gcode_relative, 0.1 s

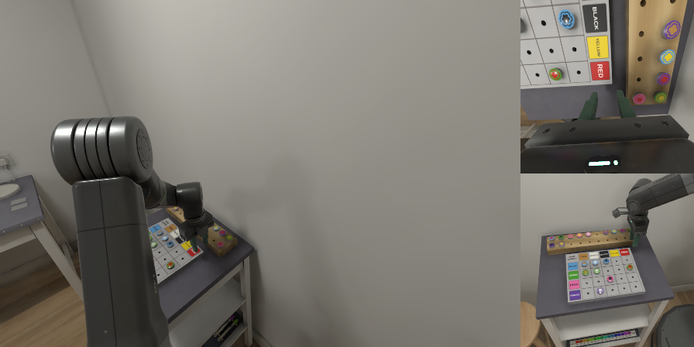R 426 -336 74, 0 1 -100, 1 -100 -1, 35. Camera -108 -69 685, 58 -65 -49, -75 -67 0

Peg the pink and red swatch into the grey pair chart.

G91 G1 X-7.8 Y-19.7 Z-0.5 A0.0 B-0.3 C0.0 S34.7
